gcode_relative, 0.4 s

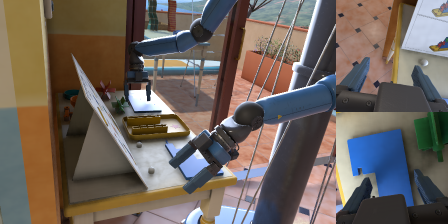R 412 -438 25, 3 42 -91, 100 -7 0, 89. L 473 180 56, 71 -6 -70, -3 -100 6, 89. Base. Camera 758 700 471, -37 -84 -39, -93 36 9

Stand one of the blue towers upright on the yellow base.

T1 G91 G1 X0.1 Y2.3 Z-6.6
